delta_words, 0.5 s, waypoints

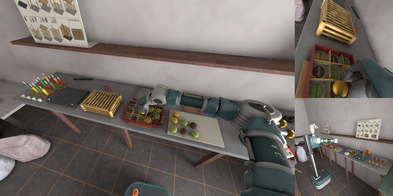R -29 499 375, 1 100 0, -74 1 68, 17, tips 15 24 124, 16 68 125, 6 44 66, -10 41 58, -21 41 53. Base. Head 9 46. Camera 542, 0 72 70, 100 0 0

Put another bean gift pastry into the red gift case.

R down 3 close 15t500502500i500499500m500500500r500500500l501500500 B500500500
